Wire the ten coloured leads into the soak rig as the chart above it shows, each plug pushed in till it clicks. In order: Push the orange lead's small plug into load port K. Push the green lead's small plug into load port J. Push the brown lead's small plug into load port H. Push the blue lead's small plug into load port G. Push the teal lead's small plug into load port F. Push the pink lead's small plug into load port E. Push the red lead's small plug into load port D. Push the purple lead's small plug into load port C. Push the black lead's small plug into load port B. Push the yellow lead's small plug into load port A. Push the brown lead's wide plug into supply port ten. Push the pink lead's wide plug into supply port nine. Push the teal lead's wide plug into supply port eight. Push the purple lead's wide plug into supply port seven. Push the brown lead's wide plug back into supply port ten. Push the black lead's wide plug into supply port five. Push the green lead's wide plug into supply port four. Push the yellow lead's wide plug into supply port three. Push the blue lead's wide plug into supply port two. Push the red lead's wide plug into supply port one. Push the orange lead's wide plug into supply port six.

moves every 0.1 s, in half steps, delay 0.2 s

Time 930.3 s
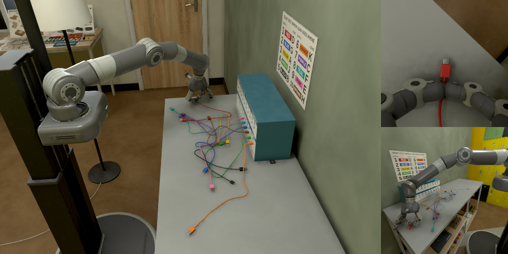C534 R498721649488597522575494565000t500489659i530599674m500508662r470604672e452612564

R497508497t500492500i500515489m500509500r500513489
R497496497t500495500i500510492m500506501r500510491
R503488493t500498500i500506495r500510491
R508480488r500506495
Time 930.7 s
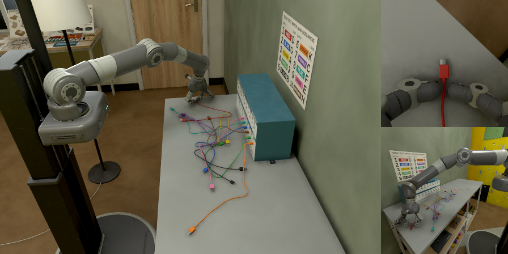C534 R498722649486597521575496566010t500482658i530621660m500516660r470618663e452613564

R512476481r500505495
R516478478r500501498
R515484483r500500499
hold
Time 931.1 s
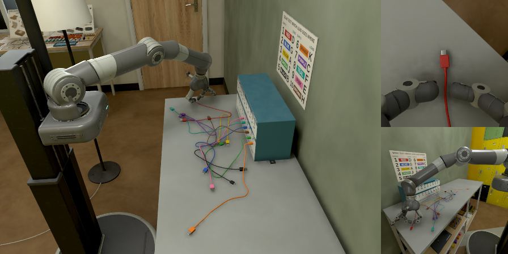C534 R500718646485597521575498566013t500481658i530624657m500517660r470625657e453611562

R502498498r500501500
Rr500500501
Rr500500501
hold
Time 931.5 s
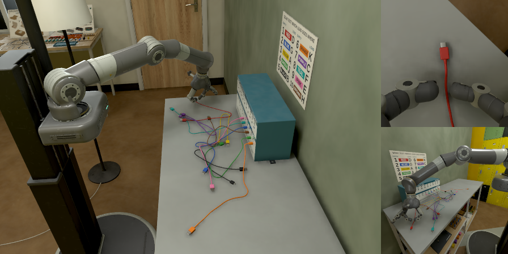C534 R501717645485597521575498566013t500481658i530625657m500517660r470626656e454610561

hold
Rr500501499
hold
hold
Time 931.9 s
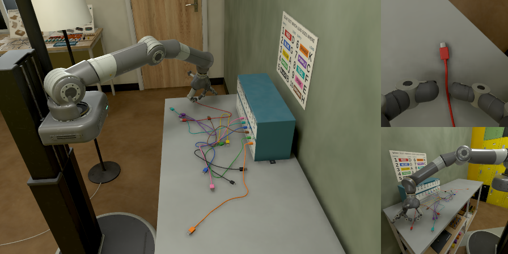C534 R501717644485597520575498566013t500481658i530625657m500517660r470623658e454610561

hold
hold
hold
hold
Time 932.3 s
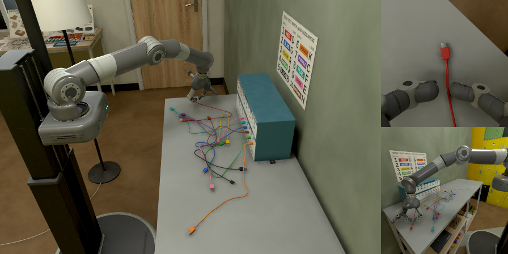C534 R501717644484597520575498566013t500481658i530625657m500517660r470623658e454610561

hold
hold
hold
hold
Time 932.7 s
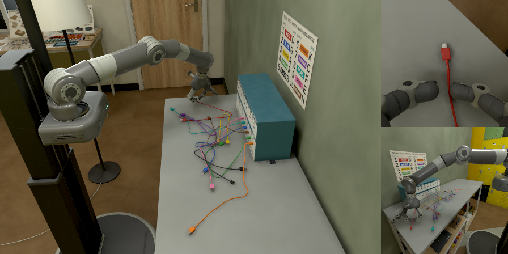C534 R501717644484597520575498566013t500481658i530625657m500517660r470623658e454610561

hold
hold
hold
hold
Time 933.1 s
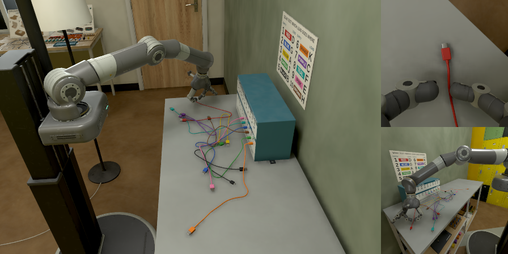C534 R501717644484597520575498566013t500481658i530625657m500517660r470623658e454610561

hold
hold
hold
hold
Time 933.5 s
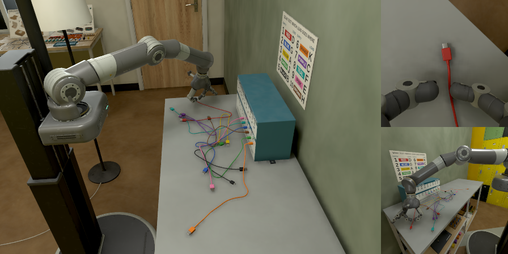C534 R501717644484597520575498566013t500481658i530625657m500517660r470623658e454610561

hold
hold
hold
hold
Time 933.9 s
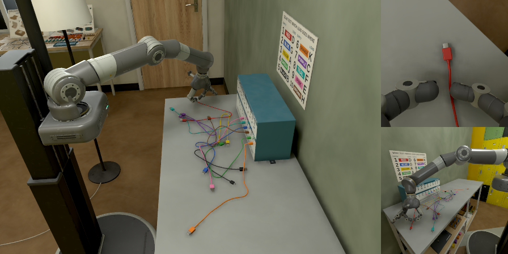C534 R501717644484597520575498566013t500481658i530625657m500517660r470623658e454610561

hold
hold
hold
hold
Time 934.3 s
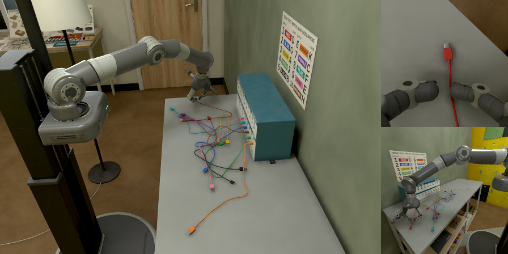C534 R501717644484597520575498566013t500481658i530625657m500517660r470623658e454610561

hold
hold
hold
hold
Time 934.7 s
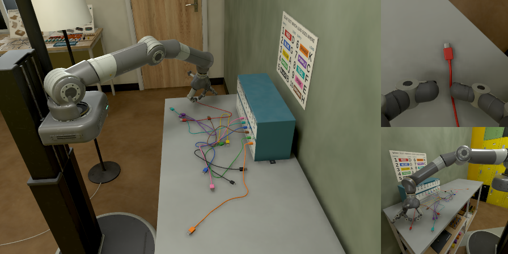C534 R501717644484597520575498566013t500481658i530625657m500517660r470623658e454610561

hold
hold
hold
hold
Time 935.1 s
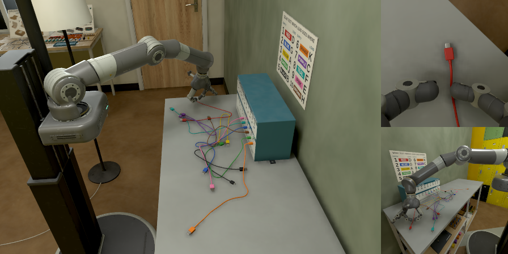C534 R501717644484597520575498566013t500481658i530625657m500517660r470623658e454610561

hold
hold
R498506511500490500500t500503500m500497500
R495512524500480500500t500502500i500499501m500497499r500501499
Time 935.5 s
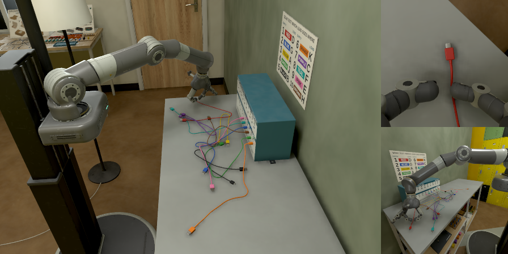C534 R501717644485597520575498566013t500481658i530625657m500517660r470623658e454610561

R493516526500480500500t500503500i500501500m500497500
R494512522500482500500t500502499i500499501m500496498r500501499
R495508515500484500500t500501500i500499500m500499500r500502498
R494506510i500500499r500503497
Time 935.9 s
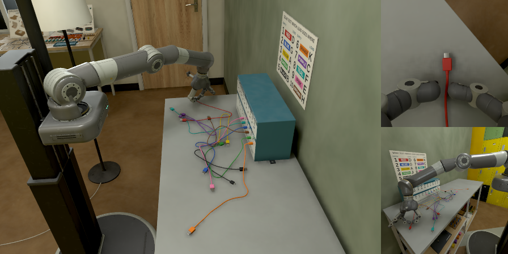C534 R500719649482597518566498575008t500483658i530626656m500514660r470623659e451621565

R497504503500498500500i500503497m500501501e494512499
Ri500503497
hold
hold
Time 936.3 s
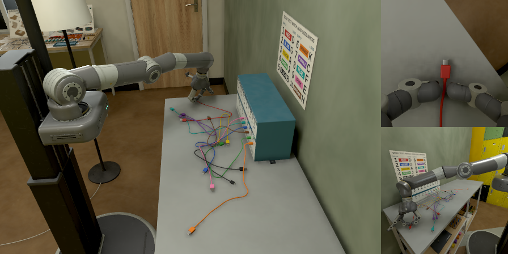C534 R499720650481597517562498578006t500484658i530620661m500513660r470622659e446634568

Ri500503497
Ri500503497
R502500502502506500500i500503497e513460493
R501500504502512498500i500503497
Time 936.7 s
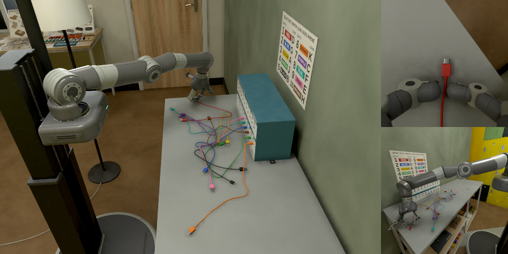C534 R499720650481597517562498578006t500484658i530618663m500513660r470622659e447634567

R500500502503516497500
R498506502503518497500i500505496
R501508504503518497500i500506495
Ri500505496
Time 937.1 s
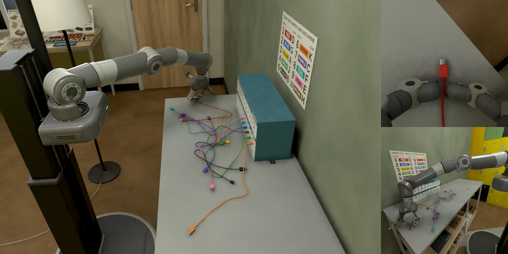C534 R500721651484597521569496572006t500484658i530615665m500513660r470622659e450623566

Ri500505496
Ri500505496
Ri500505496
R498502500
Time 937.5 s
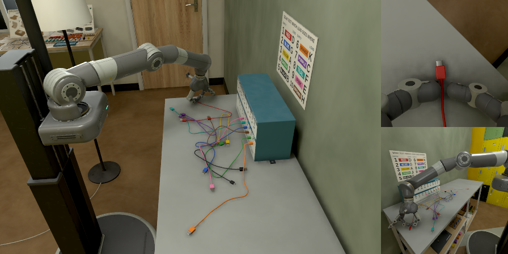C534 R500722652487596523573494568006t500484658i530621661m500513660r470622659e451618565

R498506500
R498510500i500502498
R498510500
hold
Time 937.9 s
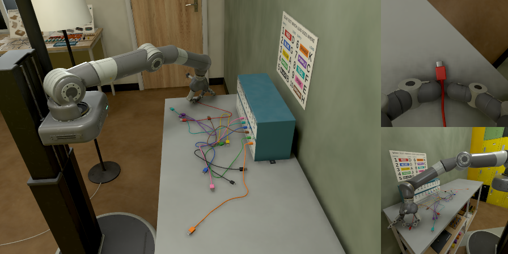C534 R500722652487596523573494568006t500484657i530623659m500513660r470622659e451619565

R500502498
Rt500504501i500502498m500495500r500502498
hold
Rt500504501m500495500
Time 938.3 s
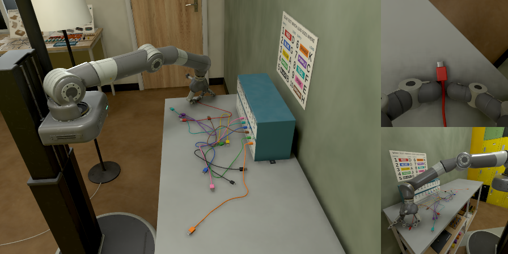C534 R499723652486596523573494568006t500484657i530623659m500513660r470622659e451620565

Rt500504500m500496500r500503497
Rt500504500m500495500
R500496500t500499500m500494499
R500488500t500503498i500501499m500492496r500503498
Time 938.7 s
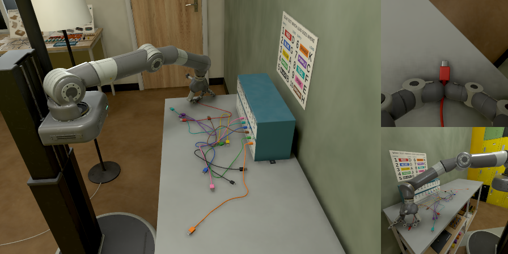C534 R499723652487596523573494568000t500488658i530622659m500509661r470621660e451619565

R500478500t500510494i500498502m500484489r500499500
R500474500t500512493i500494505m500483488r500494505
Rt500508495i500491507m500488492r500492506
Rt500508495i500491507r500492506
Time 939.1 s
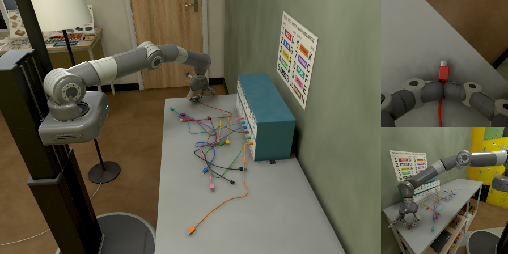C534 R499720652487596523573494568000t500488659i530620661m500507661r470621660e451617565

Ri500494504r500492506
Ri500497502r500492505
R500498498r500492505
R500498500500502500500i500497502r500493504
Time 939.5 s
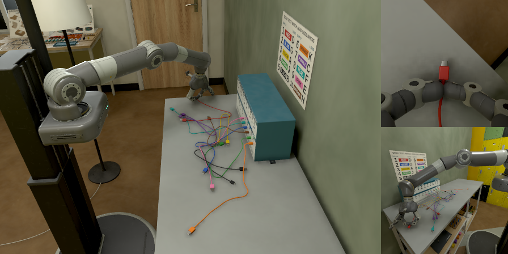C534 R499719652487596523573494568000t500488659i530609669m500508661r470611668e451615564

R502482498503510503500r500493504
R501462494508518507500
R506448489512526508500t500510494m500486490r500495502
R505448485512530508500t500508495m500487492
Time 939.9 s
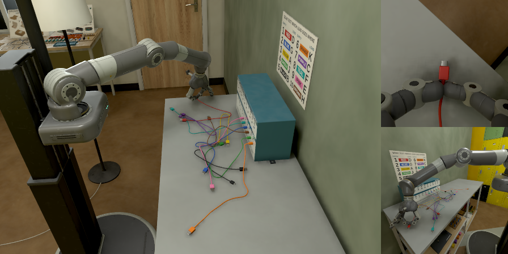C534 R499716652486596525577495564000t500488659i530607671m500508661r470602673e452613564

R506452482514532507500t500509495m500487491r500497501
R506456480514532507500r500496502
R507460476514532507500m500487492
R507462476516532507500m500487491
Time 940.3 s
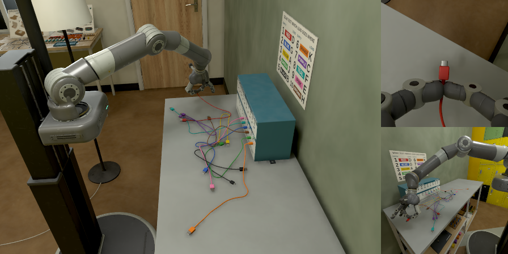C534 R501705649489592537590494543000t500488659i530606671m500508661r470597675e456596555

R509466476515532505500m500487492r500499500
R509466474515532503500
R507468474515532503500
R507470474517532502500
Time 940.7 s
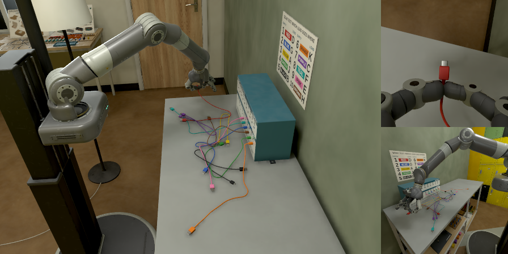C534 R503697644496587550598494519000t500488659i530606671m500508662r470594677e459583544

R509472474516530501500m500486491
R508472472516532499500t500510494m500485490
R507474474514532499500t500508495i500499500m500487492
R507476474514532499500t500509495m500486491
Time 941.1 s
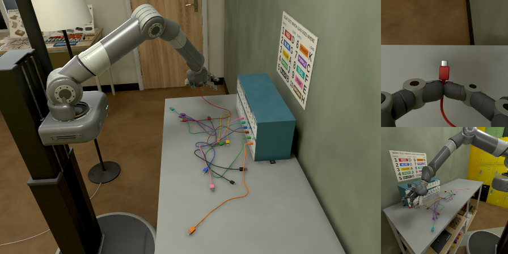C534 R505690638509580559600494493000t500488659i530606671m500508662r470594676e459573533

R508478472514532497500t500510493i500498501m500484489
R510480469513532495500t500511493i500496502m500483488
R508480472513534495500i500495503m500484489
R508482472511534496500i500496502m500482487
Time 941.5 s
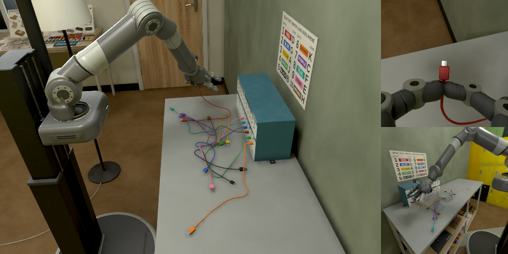C534 R507685632526573563594494468000t500488659i530604672m500508662r470594676e459566524

R508484472509534494500t500513491i500497501m500479485e486480501
R510486471509534492500t500515490m500477483
R510490471509534492500t500516489i500498501m500475481
R510490469507534492500i500496501
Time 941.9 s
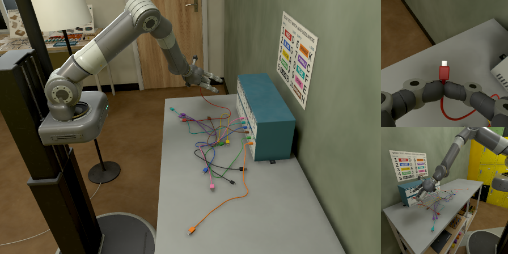C534 R509681625545566560582494444000t500488659i530599675m500508662r470594676e457563520

R510492469507536492500
R510496469505536493500i500497501
R512500469503536493500
R515500466503536493500
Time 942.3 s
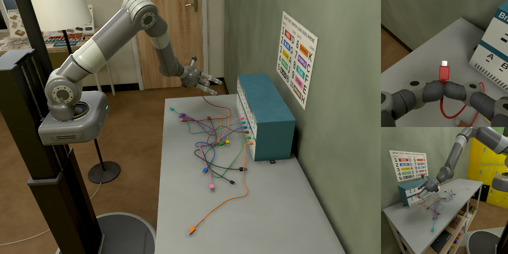C534 R512678618563560549564494423000t500488659i530595676m500508662r470594676e455560522

R515502464501536494500
R514504462501536496500
R518508459500538498500
R521514455498538498500
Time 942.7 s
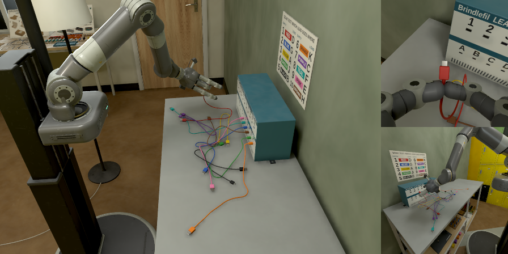C534 R515678609577556531541494409000t500488659i530594676m500508662r470594676e452560529

R525522445497536503500
R527532437498534511500e511518504
R536542431498530517500e522522487
R542552430496524521500e528526480
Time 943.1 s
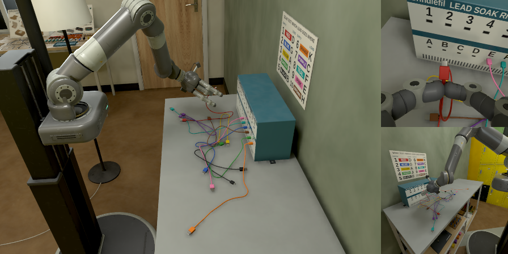C534 R520682597581558508515493401000t500488659i530594676m500508662r470594676e452562534

R551556444498520521500e533534481
R560554467500516518500t500516490m500476483e534546487
R561550487501512514500t500516489m500475481e532552495
R557542498500506508500e529552500
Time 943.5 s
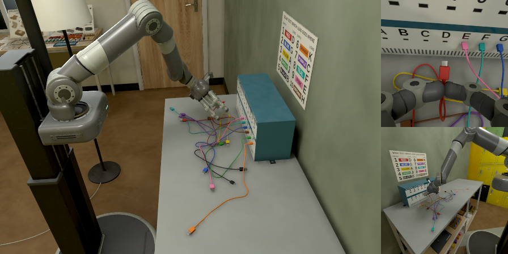C534 R531694583572569493498493400000t500488659i530594676m500508662r470594676e458568530

R546534502501504504500t500516489m500474481
R535530501
R523518501500500500500
hold
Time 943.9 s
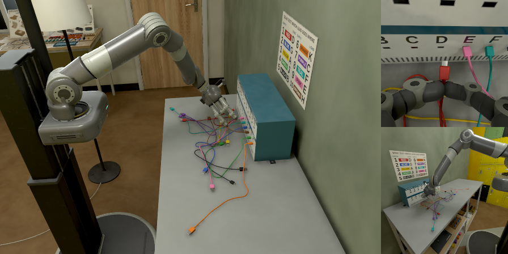C534 R542703583567573489492493401000t500488659i530594676m500508662r470594676e464580530

Rt500515490m500477483r500499500
Rt500511493i500497501m500482488r500497501
Rt500509494m500486491
R502502500t500508495i500499501m500487492r500500501
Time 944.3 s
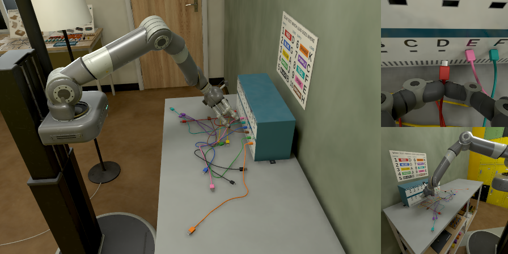C534 R544705583567573489493492401000t500488659i530594676m500508662r470593676e465583530

R506504499t500506496i500501500m500490494r500501500
R510506498t500505497m500491495
R514508497i500503498m500493495r500503499
R516508499t500504497i500507497m500494496r500507497
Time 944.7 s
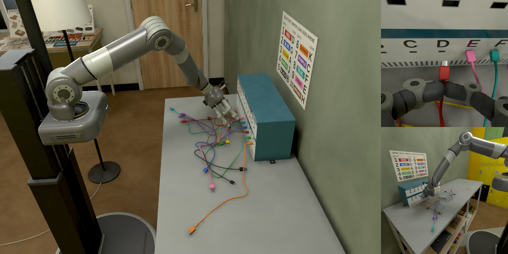C534 R545706583567573489493492401000t500488659i530593677m500508662r470593677e465583530

R514506499t500504498i500510495r500510495
R512506497i500511495m500494497r500510494
R510504498i500509495r500509495
R506504499i500506496r500507496
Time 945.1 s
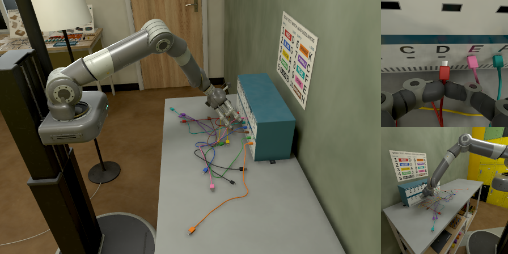C534 R548707582567573489493492401000t500488659i530601673m500508662r470601673e466586530

Ri500504497
hold
Rr500502499
hold
hold
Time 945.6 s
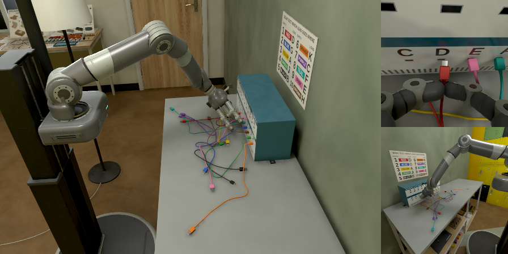C534 R549708582567573489493492401000t500488659i530609668m500508662r470609669e467587530

R503504503
R505508505
R505510505i500501500
R505508503
R503508503
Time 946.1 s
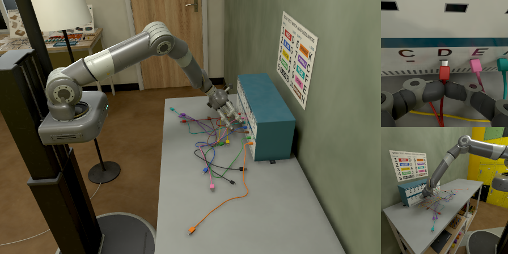C534 R550709583567573489493492401000t500488659i530610668m500508662r470611668e467588531

R505506503
R504502501
R504498499
R504494499
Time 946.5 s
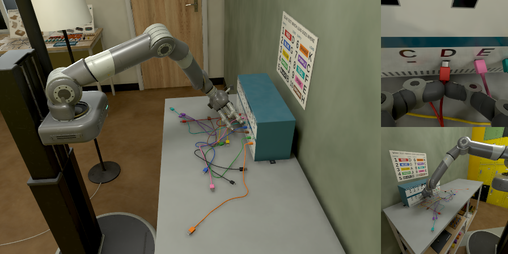C534 R551711584567573489493492401000t500488659i530611668m500508662r470611668e467590532

R506494499502500498500
R505494497501498487500
R503494495501494475500
R501492496499492467500
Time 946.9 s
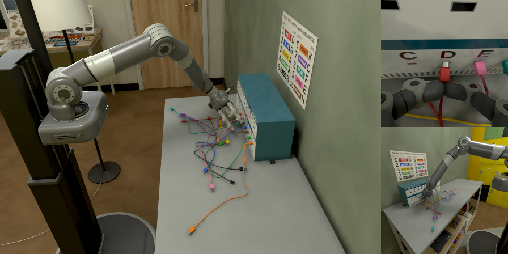C534 R551710583568572490493493400000t500488659i530610668m500508662r470611668e467590531

R503490495501494467500
R505490495501494467500e499516513
R507488494501494467500e502524510
R509486496501492467500
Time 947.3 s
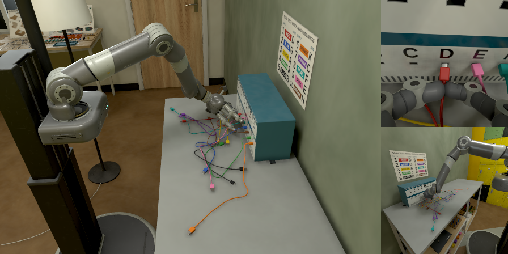C534 R551709583583555494497495400000t500488659i530610668m500508662r470611668e466590536

R511488496502492469500
R510492498502496479500
hold
hold
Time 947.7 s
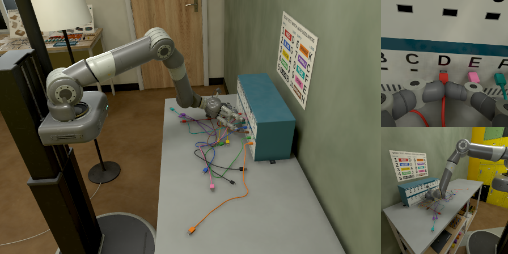C534 R552706583593536500501496400000t500488659i530610668m500508662r470611668e466595538

R510498498
R514498497
R516498497
R518496496
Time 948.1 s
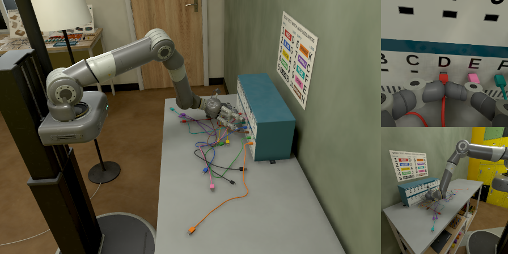C534 R552706583594534500501496400000t500488659i530610668m500509661r470611668e466597538

R520496498
R520498498
R522498495
R520498496
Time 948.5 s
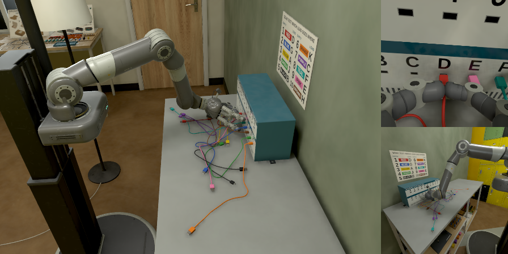C534 R553706583594534500501496400000t500488658i530610668m500509661r470611668e466597538

hold
hold
R513500495
R507498496t500503499
R503498497t500501499i500504497m500497498r500503497
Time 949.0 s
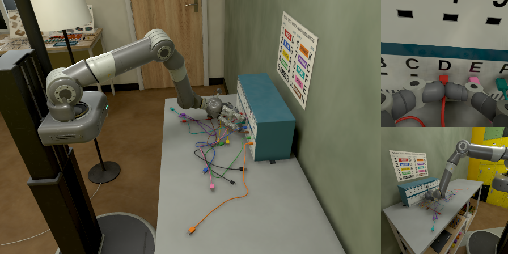C534 R553706583594534500501497400000t500488658i530610668m500509661r470611668e466597538

R500500498t500496499i500510493m500504499r500510493
R496500499t500493500i500513490m500508499r500513490
R489500498500500502500t500493500i500510491m500509500r500510492
R477498499501500512500m500505500
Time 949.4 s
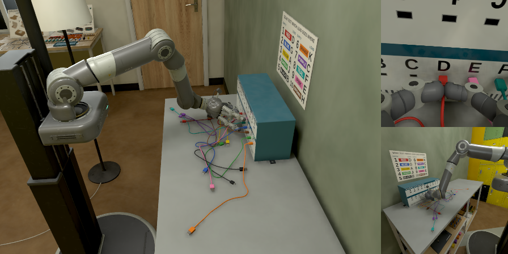C534 R553706582594534500501496400000t500486658i530617664m500510660r470618663e466597538

R465496497499502523500t500498500i500502498m500502500r500504496
R458494495499502533500i500503497
R456492497498502539500i500503497r500505495
R463482498499500541500i500505496r500506494
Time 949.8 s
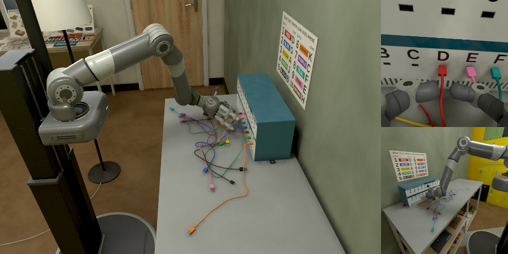C534 R547706582589545499501496400012t500481658i530621661m500516660r470621660e465591537

R469472500499498543500r500504496
R475448499499492541500r500503497
R475426499499486535500e475420442
R472424502498476527500r500503497
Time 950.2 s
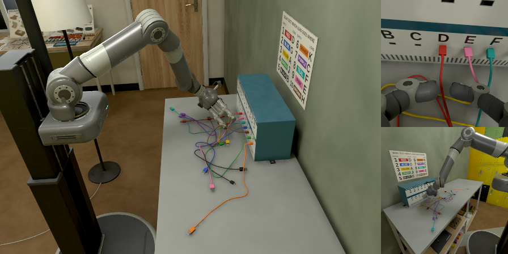C534 R539701582572570499503496400012t500481658i530622659m500516660r470622660e462577530

R469434507498466519500
R470448511497460513500r500503497
R470460511498458511500
R467468509498458509500r500503497
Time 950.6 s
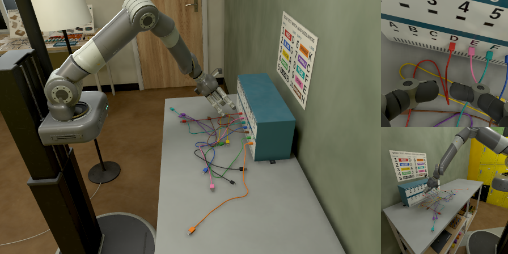C534 R532686583558581511524496403012t500481658i530623658m500516660r470620661e456561518

R467472509497458505500r500503497
R470478511499458504500r500503497
R470484511499458504500r500506495
R472486510497458505500e515512437
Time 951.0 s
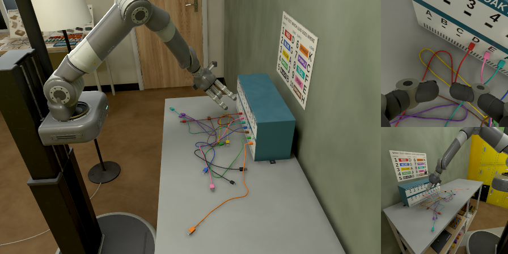C534 R524679586548584526554495416012t500481658i530623658m500516660r470618663e452553509

R472488510497458505500r500505496
R473492510499460504500r500503497
R472496512499458504500
R472500512497458505500
